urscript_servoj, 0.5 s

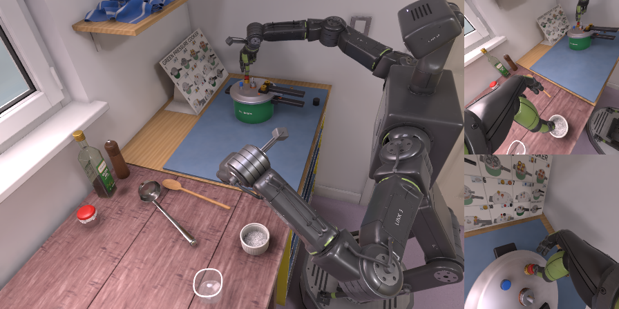R joints 106 33 -109 54 75 -79 80, 663 -361 198, 1 9 -100, 54 -84 -7, 28, tips 15 26 124, 24 68 125, 6 68 125, -10 40 66, -21 39 59. L joints 61 81 -31 101 114 -85 0, 399 353 284, -17 -29 -94, -87 49 0, 74, tips 15 -2 124, 23 -91 125, 6 -91 125, -10 -40 66, -21 -39 59. Torso joints 450. Base. Camera 194 870 877, 32 -67 -67, -93 -36 -7
servoj([1.8443, 0.5800, -1.9032, 0.9485, 1.3068, -1.3848, 1.3999]) # right
rq_move(182) # right
set_thumb([0.015, 0.026, 0.124]) # right
set_index([0.024, 0.068, 0.125]) # right
set_middle([0.006, 0.068, 0.125]) # right
set_ring([-0.010, 0.040, 0.066]) # right
set_little([-0.021, 0.039, 0.059]) # right
servoj([1.0601, 1.4161, -0.5379, 1.7637, 1.9915, -1.4902, 0.0061]) # left
rq_move(58) # left
set_thumb([0.015, -0.002, 0.124]) # left
set_index([0.023, -0.091, 0.125]) # left
set_middle([0.006, -0.091, 0.125]) # left
set_ring([-0.010, -0.040, 0.066]) # left
set_little([-0.021, -0.039, 0.059]) # left
set_torso([0.450])
set_base([0.000, 0.000, 0.0000])

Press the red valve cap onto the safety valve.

servoj([1.8111, 0.5768, -1.9047, 0.9415, 1.2961, -1.3611, 1.4108]) # right
rq_move(179) # right
set_thumb([0.015, 0.025, 0.124]) # right
set_index([0.024, 0.069, 0.125]) # right
set_little([-0.022, 0.040, 0.060]) # right
servoj([1.0691, 1.3999, -0.5405, 1.7576, 1.9790, -1.4994, 0.0133]) # left
rq_move(57) # left
set_index([0.023, -0.091, 0.126]) # left
set_base([0.000, 0.000, 0.0002])
